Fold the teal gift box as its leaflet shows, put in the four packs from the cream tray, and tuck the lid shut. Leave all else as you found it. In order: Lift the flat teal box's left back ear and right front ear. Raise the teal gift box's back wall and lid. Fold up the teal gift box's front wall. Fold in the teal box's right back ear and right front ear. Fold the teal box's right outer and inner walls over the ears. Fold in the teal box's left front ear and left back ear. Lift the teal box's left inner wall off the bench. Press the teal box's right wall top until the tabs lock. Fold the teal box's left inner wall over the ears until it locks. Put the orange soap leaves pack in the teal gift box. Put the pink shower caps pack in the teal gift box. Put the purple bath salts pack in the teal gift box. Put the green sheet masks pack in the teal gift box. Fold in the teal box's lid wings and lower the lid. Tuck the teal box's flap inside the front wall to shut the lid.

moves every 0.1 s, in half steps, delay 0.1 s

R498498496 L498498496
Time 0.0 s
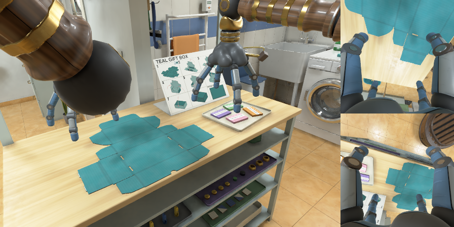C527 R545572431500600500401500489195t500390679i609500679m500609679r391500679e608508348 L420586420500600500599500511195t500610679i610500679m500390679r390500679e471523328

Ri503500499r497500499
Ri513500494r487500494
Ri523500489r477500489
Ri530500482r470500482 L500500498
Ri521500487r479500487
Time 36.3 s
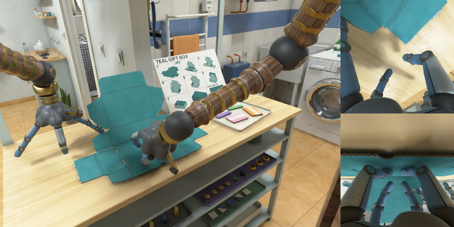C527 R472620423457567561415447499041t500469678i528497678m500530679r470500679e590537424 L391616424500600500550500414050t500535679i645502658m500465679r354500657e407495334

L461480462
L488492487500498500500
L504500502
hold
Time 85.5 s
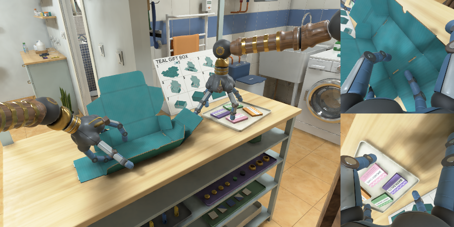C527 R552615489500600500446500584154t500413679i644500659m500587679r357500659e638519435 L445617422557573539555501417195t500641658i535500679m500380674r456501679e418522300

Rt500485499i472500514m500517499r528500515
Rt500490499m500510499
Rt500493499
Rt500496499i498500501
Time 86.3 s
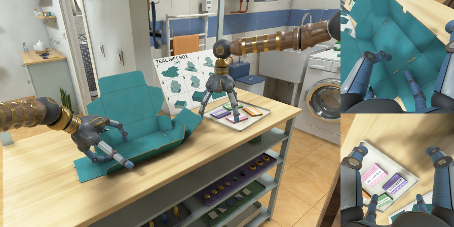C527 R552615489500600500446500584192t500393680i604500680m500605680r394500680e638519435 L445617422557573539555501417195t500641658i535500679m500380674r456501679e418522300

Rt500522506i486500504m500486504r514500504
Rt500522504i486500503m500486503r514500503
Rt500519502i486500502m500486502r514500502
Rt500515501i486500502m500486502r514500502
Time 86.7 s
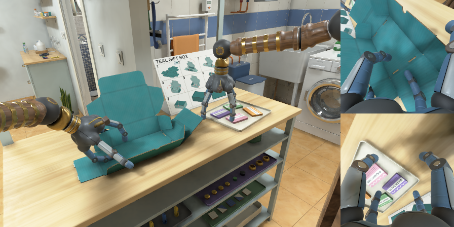C527 R552615489500600500446500584148t500421687i589500684m500589684r410500684e638519435 L445617422557573539555501417195t500641658i535500679m500380674r456501679e418522300

Rt500510499i486500501m500486501r514500501
Rt500508499i486500501m500486501r514500501
Rt500508498i486500500m500486500r514500500
Rt500509498i486500500m500486500r514500500
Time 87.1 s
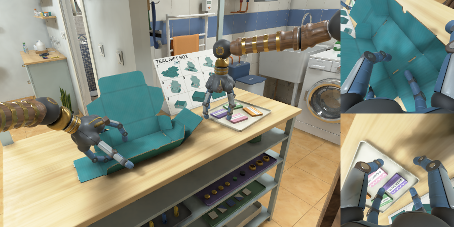C527 R552615489500600500446500584116t500436686i571500685m500572685r428500685e638519435 L445617422557573539555501417195t500641658i535500679m500380674r456501679e418522300

Rt500509497i486500499m500486499r514500499
Rt500509497i489500499m500489499r512500499
Rt500509496i493500498m500492498r508500498
Rt500509496i495500498m500495498r506500498
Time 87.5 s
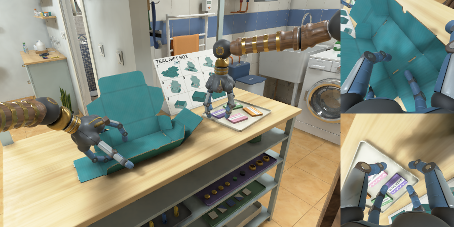C527 R552615489500600500446500584088t500448683i556500684m500556684r444500684e638519435 L445617422557573539555501417195t500641658i535500679m500380674r456501679e418522300

R498498496i496500498m500496498r505500498
Ri496500498m500496498r504500498
R500498498i496500498m500496498r504500498
Ri496500498m500496498r504500498
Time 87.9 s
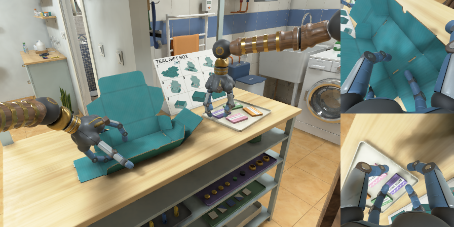C527 R552615488500600500446500584074t500455679i549500681m500549681r451500681e638519435 L445617422557573539555501417195t500641658i535500679m500380674r456501679e418522300

Ri496500498m500496498r504500498
R500498498i496500498m500496498r504500498
R495492493499488510500
R488486487496470521500
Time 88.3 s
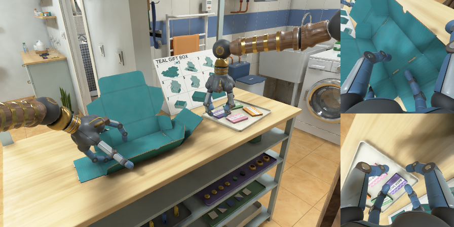C527 R551615488499600500445499583070t500455679i545500679m500545679r455500679e638519435 L445617422557573539555501417195t500641658i535500679m500380674r456501679e418522300

R486484484495462527500
R484484484493462527500
R484484484493462527500
R484484484495462529500e516492496
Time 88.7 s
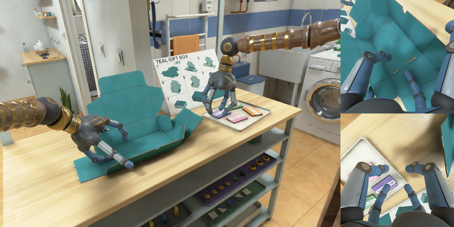C527 R547611485481598494425490565070t500455679i544500679m500545679r456500679e644518432 L445617422557573539555501417195t500641658i535500679m500380674r456501679e418522300

R484484486495462529500
R484484486493462527500
R482488484493464527500
R477496481493466529500
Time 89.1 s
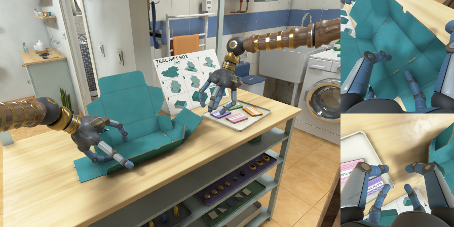C527 R542608481463591480412473539070t500455679i544500679m500545679r456500679e647517431 L445617422557573539555501417195t500641658i535500679m500380674r456501679e418522301

R471508477491476527500
R463520474491486523500
R460522473492494517500
R463516474495498511500
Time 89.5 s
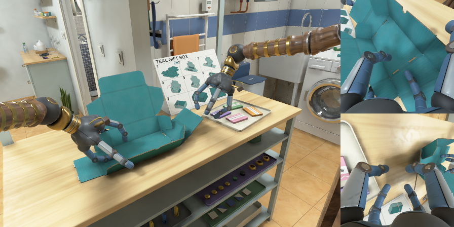C527 R535611477452582469413460529070t500455679i544500679m500545679r456500679e643521429 L445617422557573539555501417195t500641658i535500679m500380674r456501679e418522301

R469502478500500502500e486506504
R474488481503502496500
R475478481503500494500
R478474483503500496500
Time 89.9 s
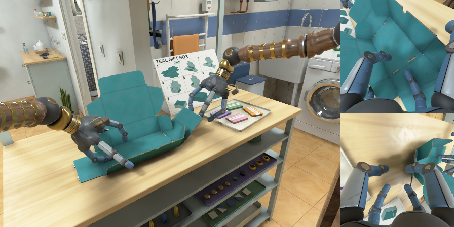C527 R529610472451582469414459530069t500455679i544500679m500544679r456500679e640523429 L445617422557573538555501417195t500641658i535500679m500380674r456501679e418522300

R476474483
R474474481502500498500
R469476478502500496500
R467478476503500496500
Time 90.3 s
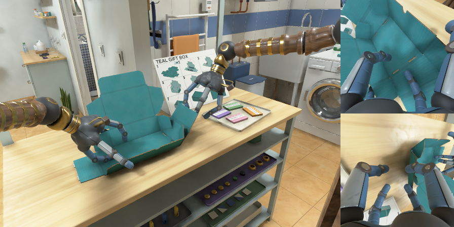C527 R523605469453583471413461529069t500455679i544500679m500544679r456500679e640522430 L445617422557573538555501417195t500641658i535500679m500380674r456501679e418522300

R463480474503500496500e482492518
R463484474502500496500
R476492483502500498500
R491498491i501500500
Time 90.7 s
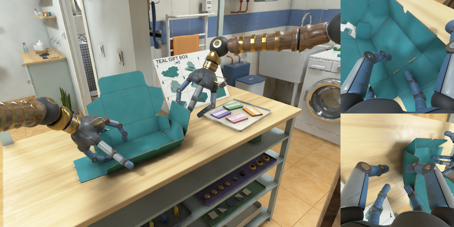C527 R515601464456586473411463528069t500455679i544500679m500544679r456500679e636521433 L445617422557573538555501417195t500641658i535500679m500380674r456501679e418522301

hold
hold
Lm500505503r499498500
Lt500491508m500510504r498497500
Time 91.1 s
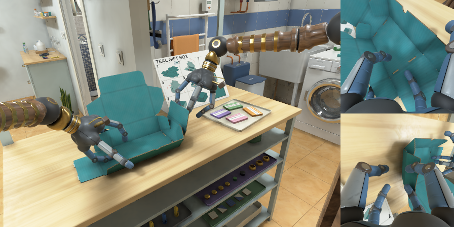C527 R515601464456586473411463528069t500455679i544500679m500544679r456500679e636521433 L445617422557573538555501417195t500641658i535500679m500380674r456501679e418522301

Lt500482513r496496501
Lt500481513r493495502
Ri500501501 Lt500479511r490495502
Lt500478510r489496502
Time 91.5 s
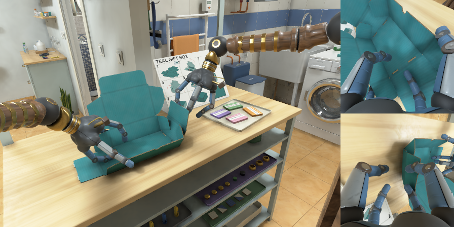C527 R515601464456586473411463528069t500455679i544500679m500544679r456500679e636521433 L445617421557572538555501417195t500627670i535500679m501385675r457498679e418522300

Lt500477510r489499502
Lt500476509r491504501
Lt500476508r495508501
Ri501500500 Lt500475506m499505502r497510501
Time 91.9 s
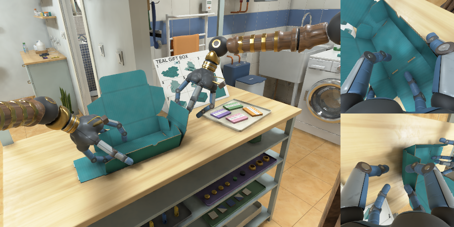C527 R515601464456586473411463528069t500455679i544500679m500544679r456500679e636521433 L445616421558572537555499416195t500604680i535500679m501387676r454499679e417521301

hold
Ri501500499
hold
Lt500495498m499506501r499496500
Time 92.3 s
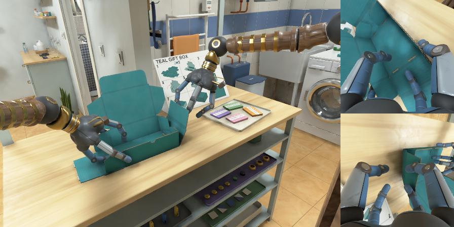C527 R515601464456586473411463528069t500455679i544500679m500544679r456500679e636521433 L445617422557573538555501416179t500587683i535500679m501389677r456503679e417521301

Lt500499497m500512503r499493500
Lt500500497r498491500
Lt500495497m499508503r496491501
Lt500489498r493494502
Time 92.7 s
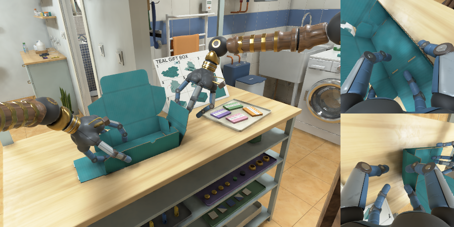C527 R515601464456586473411463528069t500455679i544500678m500544679r456500679e636521433 L445617421557573538555501417169t500586680i535500679m501397679r458498678e418521301

Lt500481499r490498503
Ri500500501 Lt500475498r488503503
hold
Lt500488500r496509500
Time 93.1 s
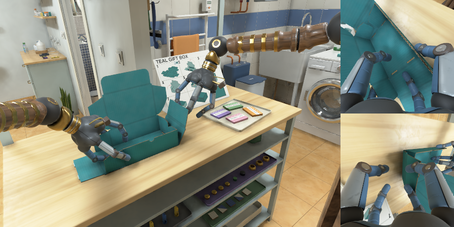C527 R515601464456586473411463528069t500455679i544500679m500544679r456500679e636521433 L446617421557573538555501417156t500574679i535500679m500398680r457493679e418522300

Lt500488500r495509501
Lt500486500r493509501
Lt500484499r490509502
Lt500483498r487510503
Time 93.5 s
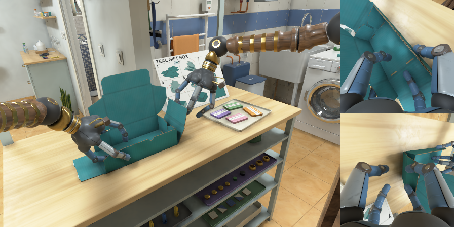C527 R515601464456586473411463528069t500455679i544500679m500544679r456500679e636521433 L446617421557573538555501416152t500570680i535500679m499398680r458498678e418522300

Lt500484497m501504500r486510503
Ri501500500 Lt500486496m501514503
Lt500487496
Ri501500499 Lt500489496
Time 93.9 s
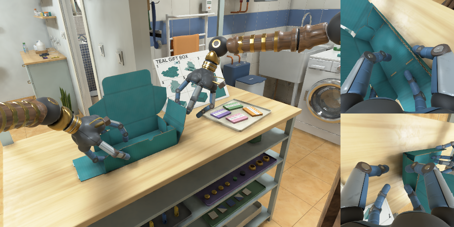C527 R515601464456586473411463528069t500455679i544500679m500544679r456500679e636521433 L446617422557573538555501416146t500569678i535500679m499404681r457501679e418522300

Lt500489497r486505502
Ri500501500 Lt500489498r486503502
Lt500488500r486502503
hold
hold
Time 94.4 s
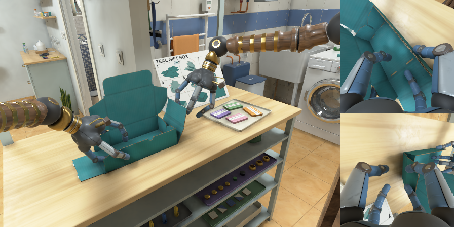C527 R515601464456586473411463528069t500455679i544500679m500544679r456500679e636521433 L446617422556573539555502417145t500570678i535500679m500405681r457502679e418522300

hold
hold
R480496500500498498500
R460492501502496496500i501501500
